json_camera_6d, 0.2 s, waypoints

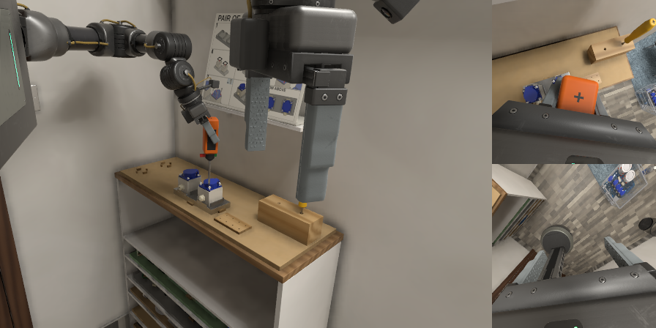R 29 -5 311, -5 93 35, 32 35 -88, 110. L -100 -84 1061, 44 78 44, 27 35 -89, 42. Base. Camera 570, 5 -93 -35
{"right": {"position": [0.029, -0.005, 0.311], "rotation": [0.946, -0.069, 0.317, 0.321, 0.349, -0.881], "gripper": 0.110}, "left": {"position": [-0.100, -0.084, 1.061], "rotation": [0.855, -0.515, 0.057, 0.273, 0.355, -0.894], "gripper": 0.042}, "base": [0.000, 0.000, 0.000]}

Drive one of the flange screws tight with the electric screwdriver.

{"right": {"position": [0.029, -0.005, 0.310], "rotation": [0.946, -0.070, 0.317, 0.321, 0.349, -0.881], "gripper": 0.110}, "left": {"position": [-0.101, -0.085, 1.060], "rotation": [0.855, -0.516, 0.057, 0.274, 0.354, -0.894], "gripper": 0.032}, "base": [0.000, 0.000, 0.000]}
